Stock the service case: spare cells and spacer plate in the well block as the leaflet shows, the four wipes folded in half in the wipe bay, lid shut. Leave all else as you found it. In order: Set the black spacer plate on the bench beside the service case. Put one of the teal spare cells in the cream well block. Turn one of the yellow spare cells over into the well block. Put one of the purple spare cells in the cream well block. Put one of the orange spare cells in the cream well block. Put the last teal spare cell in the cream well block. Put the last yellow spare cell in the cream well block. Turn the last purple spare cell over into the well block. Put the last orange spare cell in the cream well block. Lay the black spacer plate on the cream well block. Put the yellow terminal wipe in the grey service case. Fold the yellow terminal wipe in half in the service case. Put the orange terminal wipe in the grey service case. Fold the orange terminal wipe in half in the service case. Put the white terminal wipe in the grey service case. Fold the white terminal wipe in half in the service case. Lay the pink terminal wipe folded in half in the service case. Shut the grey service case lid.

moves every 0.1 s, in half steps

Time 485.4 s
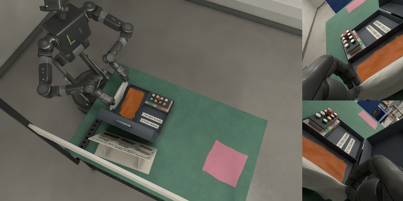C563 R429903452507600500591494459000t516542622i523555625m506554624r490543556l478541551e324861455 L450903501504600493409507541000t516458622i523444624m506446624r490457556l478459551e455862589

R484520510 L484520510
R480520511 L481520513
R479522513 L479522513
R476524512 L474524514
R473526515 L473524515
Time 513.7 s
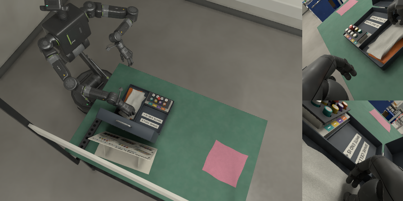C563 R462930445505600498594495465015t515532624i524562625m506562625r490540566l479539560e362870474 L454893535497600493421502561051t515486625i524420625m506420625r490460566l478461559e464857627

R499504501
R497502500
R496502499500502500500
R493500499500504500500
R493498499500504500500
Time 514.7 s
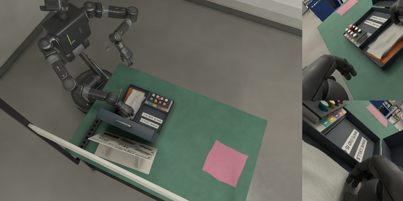C563 R460931443505600498591495459015t515532624i524562625m506562625r490540566l479539560e360870472 L454893535497600493421502561051t515486625i524420625m506420625r490460566l478461559e464857627

R489498497499506501500
R490498498500506500500
R492498497500506500500
R492498497500506500500
R493496499500504500500
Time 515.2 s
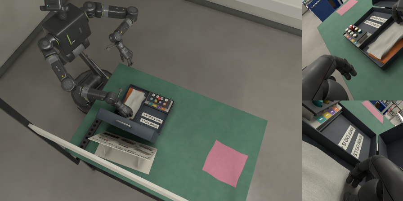C563 R458931442504600497589495454015t515532624i524562625m506562625r490540566l479539560e358871471 L454893535497600493421502561051t515486625i524420625m506420625r490460566l478461559e464857627

R493496499499504501500
hold
hold
R499498501
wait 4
L497498500
hold
hold
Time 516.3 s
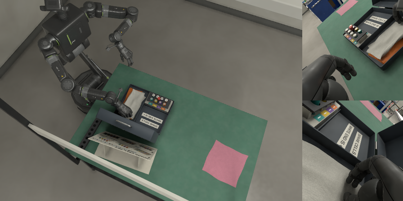C563 R457931442503600496588495452015t515532624i524562625m506562625r490540566l479539560e358870471 L454893535497600493421502561051t515486625i524420625m506420625r490460566l478461559e464857627

hold
R500496503500498497500
R503496503500496497500
R507496504500494500500
R510494507500490500500
R513494507501488499500
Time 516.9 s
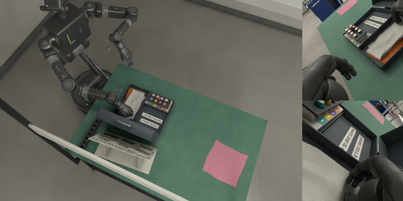C563 R459931443504600496590495457015t515532624i524562625m506562625r490540566l479539560e359870471 L454893535497600493421502561051t515486625i524420625m506420625r490460566l478461559e464857627

R513496507501486499500
R511498509501488499500
R507500507500492500500
R504502504
R501504501
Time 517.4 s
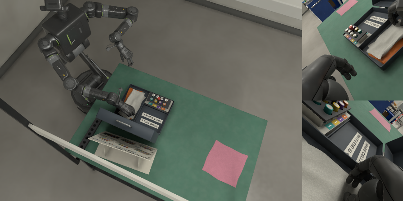C563 R462931444505600497594495465015t515532624i524562625m506562625r490540566l479539560e362870474 L454893535497600493421502561051t515486625i524420625m506420625r490460566l478461559e464857627

R499504501
R499502501
R497500500500502500500
R494500500500504500500t499500500
R492500497500506500500
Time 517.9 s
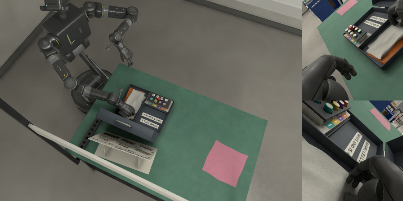C563 R462932444505600498593494464015t515532624i524562625m506562625r490540566l479539560e362870474 L454893535497600493421502561051t515486625i524420625m506420625r490460566l478461559e464857627

R490500496500506500500
R489500497500506500500
R489500497500506500500
R489498497499506501500
R489498497499506501500
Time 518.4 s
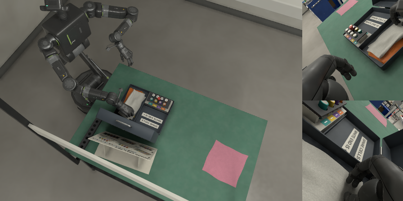C563 R460932443505600497591495458015t515532624i524562625m506562625r490540566l479539560e360871472 L454893535497600493421502561051t515486625i524420625m506420625r490460566l478461559e464857627

R490500496499508501500
R492500497500506500500
R490498498500506500500i500500501
R490498498m500499500
R494500500500504500500t499499500
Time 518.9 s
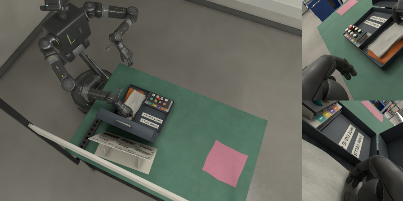C563 R458932443504600496588495453015t515532624i524563626m506562625r490540566l479539560e358871471 L454893535497600493421502561051t515486625i524420625m506420625r490460566l478461559e464857627

R496500499i500499500
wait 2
Rt500499501
hold
Ri499499499
R497498500t500498500
R497496500
R497492500
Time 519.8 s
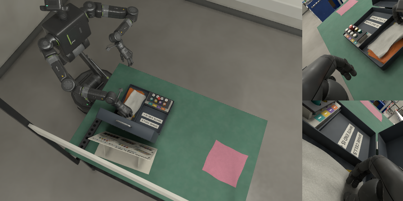C563 R458932442504600496588495452015t515532625i523561625m506561625r490540566l479539560e358871471 L454893535497600493421502561051t515486625i524420625m506420625r490460566l478461559e464857627

R499490501
R499484501i501500500m500501500
R497478503t500501500
R497472503
R497468506
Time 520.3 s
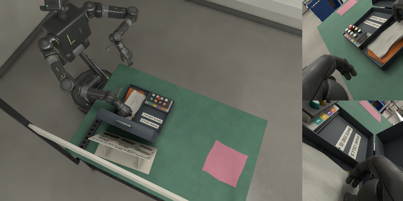C563 R457928442504600496588495452016t515531625i524561625m506562625r490540566l479539560e357870470 L454893535497600493421502561051t515486625i524420625m506420625r490460566l478461559e464857627

R494462508
R491458508501502499500
R493460507e490480487
R494466506501502499500
R496474504
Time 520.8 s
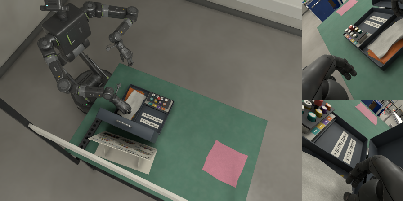C563 R456918444505600497587494451015t515531625i524561625m506562625r490540566l479539560e354866466 L454892535497600493421502561051t515486625i524420625m506420625r490460566l478461559e464857627

R497486506
R499492501
hold
R499496501
hold
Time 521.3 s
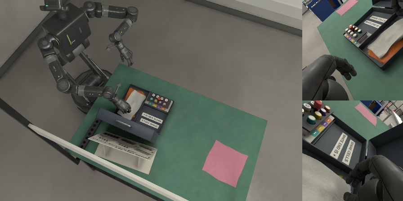C563 R456916444505600497587494451015t515531625i524561625m506562625r490540566l479539560e354865466 L454893535497600493421502561051t515486625i524420625m506420625r490460566l478461559e464857627

R497496503t500497500i500503501m500502500
R493492507t500492500i500509501m500508500
R487486513500502500500t500487500i500514500m500513500
R477476522501502501500t500484500i500516500m500516500
R469466534503502500500
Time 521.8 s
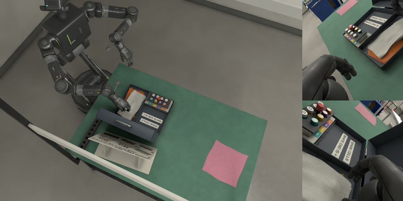C563 R453912448504600498586495450045t515517625i524577626m506577625r490540566l479539560e351865464 L454893535497600493421502561051t515486625i524420625m506420625r490460566l478461559e464857627

R461456541503504500500
R456452549501504501500
R453450555501504501500
R454456556503506500500e470484484
R454464559504506501500
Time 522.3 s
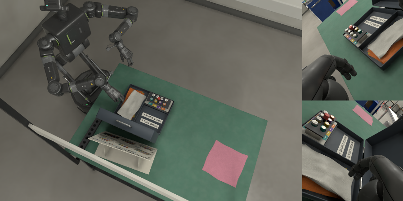C563 R441901462505600499584495446052t515513625i524580626m506581625r490540566l479539560e341862459 L454893535497600493421502561051t515486625i524420625m506420625r490460566l478461559e464857627

R453470566504504501500
R453476569504504501500
R453480569504506501500
R451482570503506500500
R453482569503506500500
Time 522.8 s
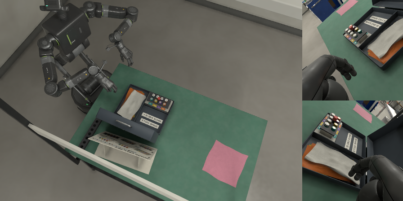C563 R428895480505600501581497441052t515513625i524580626m506581625r490540566l479539560e336862458 L454893535497600493421502561051t515486625i524420625m506420625r490460566l478461559e464857627

R460484562e503496500
R466486553503504503500e504496499
R476490538e506496500
R484494524501502501500
R491496511
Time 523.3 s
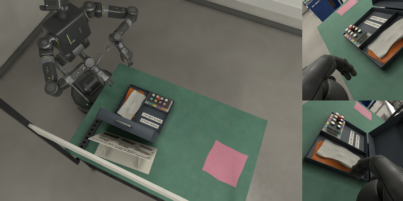C563 R421892491504600503579498439052t515513625i524580626m506581625r490540566l479539560e337861458 L454893535497600493421502561051t515486625i524420625m506420625r490460566l478461559e464857627

hold
hold
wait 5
B500501499
B499505494
B497511486
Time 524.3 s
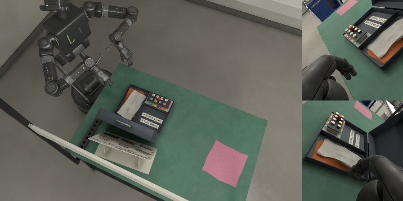C563 R420892491504600503579499438052t515513625i524580626m506581625r490540566l479539560e336861459 L454893534497600493421502562051t515486625i524420625m506420625r490460566l478461559e465857627

R500498503 B495517477
B494523470
B493529463
B492535457
B490540450
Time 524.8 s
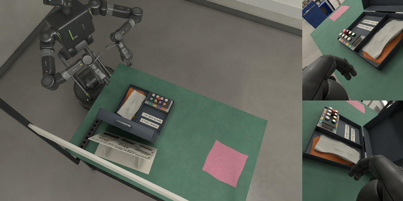C563 R414892495505600502571498429052t515513625i524580626m506581625r490540566l479539560e327861474 L453892535496600493429502571051t515486625i524420625m506420625r490460566l478461559e476857625

L500498503 B490544445
B489548439
B489551434
B488555430
B488559426
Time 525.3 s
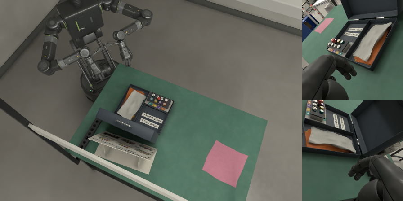C563 R405892506505600501552498414052t515513625i524580626m506581625r490540566l479539560e315861506 L452892535495600495448502586051t515486625i524420625m506420625r490460566l478461559e495857617

B487561422
B487562420
B487564419
B487565419
B487565419
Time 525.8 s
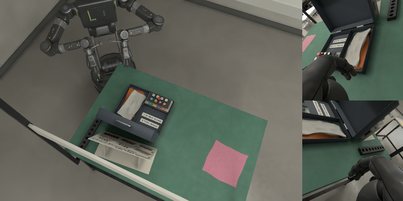C563 R398892523505600500523498403052t515513625i524580626m506581625r490540566l479539560e312861549 L451892536493600496477502597051t515486625i524420625m506420625r490460566l478461559e517857601

B487564418
B487563420
B487562421
B487560424
B488557427
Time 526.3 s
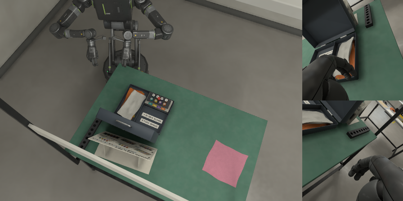C563 R396892539505600498495498400052t515513625i524580626m506581625r490540566l479539560e322861592 L451892537493600498505502600051t515486625i524420625m506420625r490460566l478461559e533857579

B489554432
B489550436
B489546441
B490542447
B491537454
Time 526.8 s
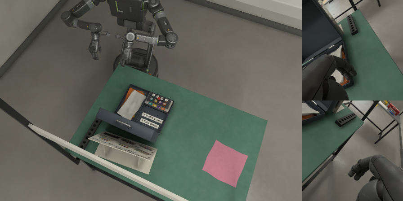C563 R398892554504600497469498405052t515513625i524580626m506581625r490540566l479539560e338861622 L451892537492600500531502595051t515486625i524420625m506420625r490460566l478461559e540857558

B493531460
B494526466
B495521473
B496515481
B497509489
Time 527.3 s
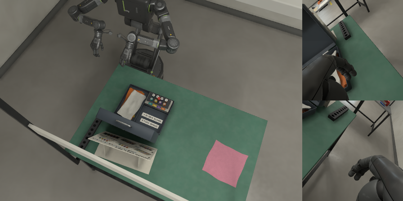C563 R400892560504600497458498409052t515513625i524580626m506581625r490540566l479539560e349861635 L451893537492600501542502591051t515486625i524420625m506420625r490460566l478461559e542857548

hold
B500503499
B501507500
B502513500
B502518501
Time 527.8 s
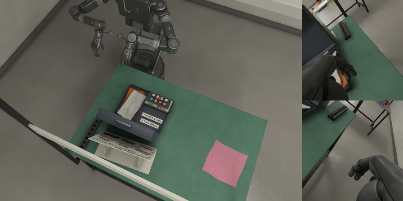C563 R402893559504600496457498410052t515513625i524580626m506581625r490540566l479539560e352861634 L452892536493600501543502590051t515486625i524420625m506420625r490460566l478461559e545857546

B502523501
B503528501
B504532500
B504536500
B504540501
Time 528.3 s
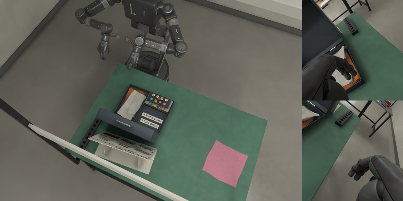C563 R416892551504600497457498410052t515513625i524580626m506581625r490540566l479539560e366861625 L466892528493600501543502590051t515486625i524420625m506420625r490460566l478461559e559857537

B505544502
B506548501
B506552501
B506555501
B506558502
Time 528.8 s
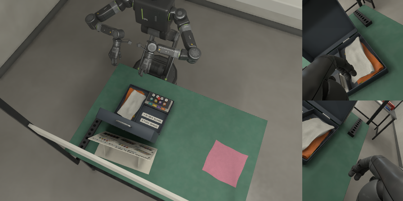C563 R440893536504600497458499409052t515513625i524580626m506581625r490540566l479539560e390861610 L490892513493600501542502591051t515486625i524420625m506420625r490460566l478461559e583857523

B506560501
B507562501
B507565501
R503498500 B507566502
B507568502
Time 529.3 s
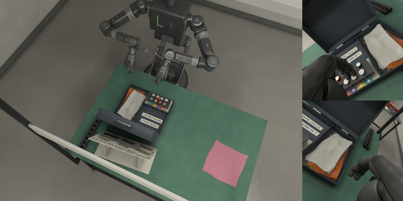C563 R471893517504600497458499409052t515513625i524580626m506581625r490540566l479539560e420861592 L521892495493600501542502591051t515486625i524420625m506420625r490460566l478461559e613857506

B508568502
B508569502
B508569501
B507568501
B507568502
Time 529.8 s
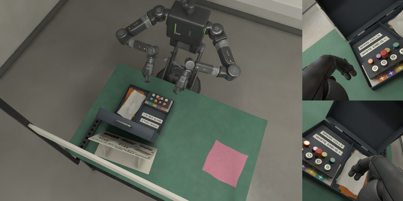C563 R505892497504600497459499409052t515513625i524580626m506581625r490540566l479539560e453861571 L555893475492600501541502591051t515486625i524420625m506420625r490460566l478461559e647857487

B507566502
B507565501
B507564501
B507562502
B507559502
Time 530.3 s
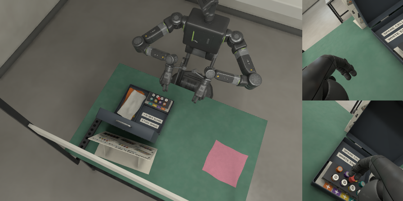C563 R537892479504600497460498409052t515513625i524580626m506581625r490540566l479539560e484861552 L587893457492600501540502591051t515486625i524420625m506420625r490460566l478461559e679857469

B506557501
B506554501
B506550501
R499498504499500499500 B505547501
B504543501
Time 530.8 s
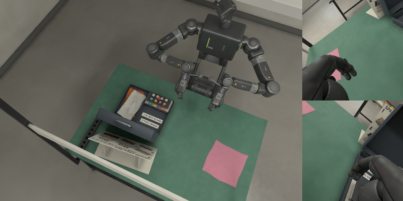C563 R560892465504600497460498408052t515513625i524580626m506581625r490540566l479539560e510861537 L611892443492600501540502592051t515486625i524420625m506420625r490460566l478461559e705857454

B504539501
B504534501
B504530501
B503525501
B502521500
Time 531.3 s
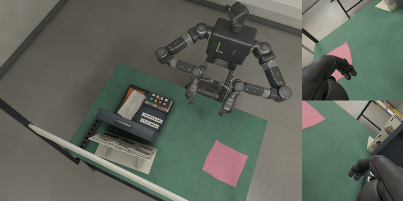C563 R579892454504600496460498408052t515513625i524580626m506581625r490540566l479539560e526861528 L629893433492600501540502592051t515486625i524420625m506420625r490460566l478461559e721857446

B501516500
B501511500
B501506500
hold
hold
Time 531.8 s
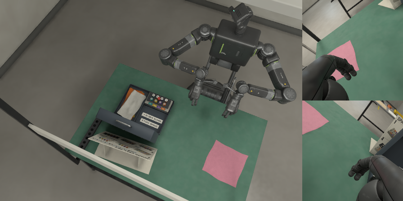C563 R584892452504600496460498408052t515513625i524580626m506581625r490540566l479539560e530861525 L634892430492600501540502592051t515486625i524420625m506420625r490460566l478461559e726857443

R499498501
hold
hold
hold
B502506500
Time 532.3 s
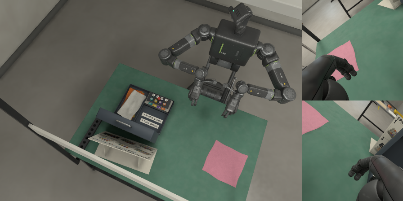C563 R583892452504600496460498408052t515513625i524580626m506581625r490540566l479539560e530861525 L634892430492600501540502592051t515486625i524420625m506420625r490460566l478461559e725857443

B506517501
B510531502
B513542504
B515551504
B517556504
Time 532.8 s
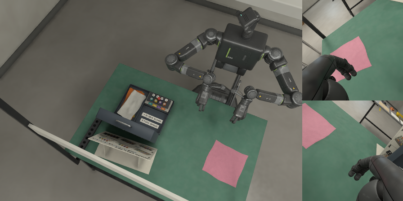C563 R596892441504600496461498408052t515513625i524580626m506581625r490540566l479539560e545861511 L646892420493600501539502592051t515486625i524420625m506420625r490460566l478461559e742857432

B518557504
B517555504
B516549504
B513542504
B510531503
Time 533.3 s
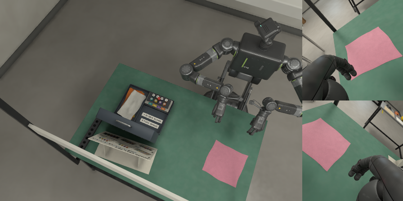C563 R623892418504600497463498407052t515513625i524580626m506581625r490540566l479539560e568861491 L674893398492600501537502593051t515486625i524420625m506420625r490460566l478461559e765857413

B506518501
hold
hold
hold
hold
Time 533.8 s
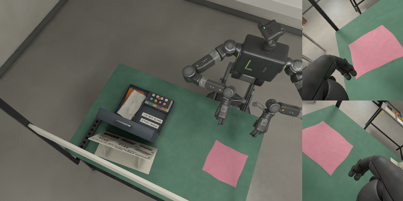C563 R626892416505600496463498407052t515513625i524580626m506581625r490540566l479539560e571861488 L677892396493600501538502593051t515486625i524420625m506420625r490460566l478461559e768857410

hold
hold
hold
hold
hold
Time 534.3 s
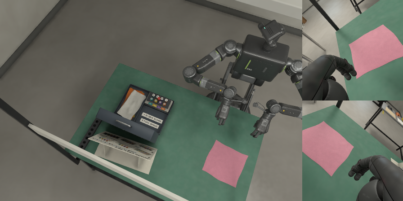C563 R627892415504600496463498407052t515513625i524580626m506581625r490540566l479539560e572861487 L678893395492600501537502593051t515486625i524420625m506420625r490460566l478461559e769857410

hold
R500502494 L499502493
R499506484 L496506482500502500500
R495514472 L490512467500506500500
R490520459501502501500 L485518453499506499500
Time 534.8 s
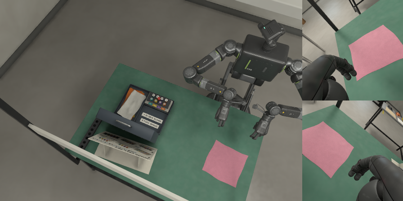C563 R626894411504600497463498407052t515513625i524580626m506581625r490540566l479539560e573862486 L676894391493600501539502592051t515486625i524420625m506420625r490460566l478461559e769858410

R486524446 L481524440499508499500
R485528436500502503500 L478528432499510499500
R484532432500502503500 L477530428499510499500
R485532431500502503500 L477530425499510499500e470502493
R485532431 L475528426499510499500
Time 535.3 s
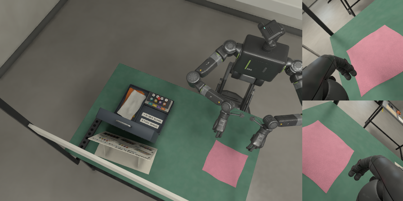C563 R621903394502600498461499408052t515513625i524580626m506581625r490540566l479539560e579865478 L670903372495600502547501588051t515486625i524420625m506420625r490460566l478461559e762860409

R484532432499502501500e531502466 L475526426497510500500
R484534435500504503500e534504466 L477528428497510500500
R485532436e537502464 L478530429499508499500
R486534443 L479530436499508499500
R486532452 L478532443497506500500
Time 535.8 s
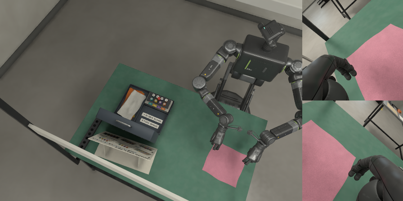C563 R617913376501600499459500409052t515513625i524580626m506581625r490540566l479539560e589866469 L664911352497600502555500584051t515486625i524420625m506420625r490460566l478461559e750861407

R486534463 L479534456497504500500
R486534469499502501500 L481536466
R488534470 L483536469
R489534472 L483536472
R489530477 L486532477
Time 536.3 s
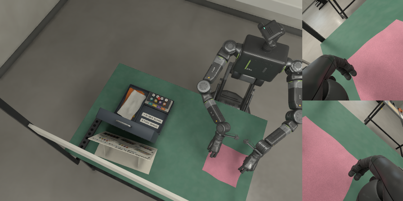C563 R613923366500600499459499409052t515513625i524580626m506581625r490540566l479539560e597868464 L659922341497600501556501583051t515486625i524420625m506420625r490460566l478461559e737865409

R492524483 L487528481
R496514487 L492518489
R499508493 L496508493
R499502499 L500502497
hold
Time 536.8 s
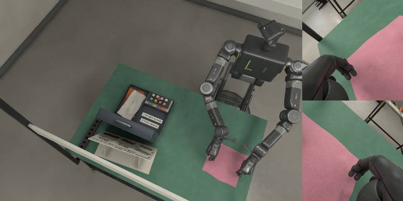C563 R612928362500600499459499409052t515513625i524580626m506581625r490540566l479539560e601870462 L657927337497600501556501583051t515486625i524420625m506420625r490460566l478461559e729866410

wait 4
R501496504
hold
hold
hold
R500502503 L500500503
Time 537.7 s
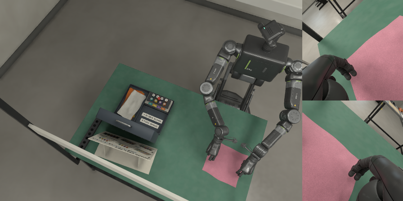C563 R612927363500600499458499409052t515513625i524580626m506581625r490540566l479539560e601870462 L657927337497600501556501583051t515486625i524420625m506420625r490460566l478461559e729866410

R500504503 L500502503
R501508501 L500508503
R501512501 L500512503
R501518501 L501516504
R500518503 L501518504
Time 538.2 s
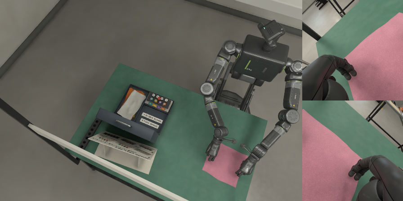C563 R612932362500600499458499409052t515513625i524580626m506581625r490540566l479539560e602871462 L657931337497600501556501583051t515486625i524420625m506420625r490460566l478461559e728868411

R503516503 L500516503
R501512501 L500512503
R500508503 L500508503
R500504503 L503504503
R500502503 L503502503
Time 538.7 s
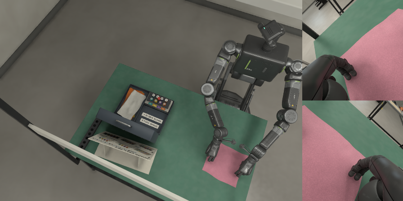C563 R612934362500600499459499409052t515513625i524580626m506581625r490540566l479539560e603872462 L657934338497600501556501583051t515486625i524420625m506420625r490460566l478461559e726869412

R500504503
Lt500501500
hold
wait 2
Rt500505500i500497500m500497500 Lt500497500i500503500m500503500
Rt500510500i500491500m500492500 Lt500492500i500508500m500508500
